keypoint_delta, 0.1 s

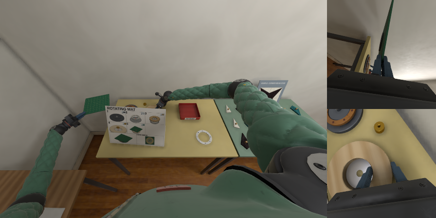R -66 793 727, -53 84 15, 28 1 96, 53. L -674 727 590, 58 0 82, 0 -100 0, 5. Base. Head -14 48. Camera 814, 0 75 66, 100 0 0

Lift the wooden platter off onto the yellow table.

R500502499496500488504499516 L500501500499502500500492501
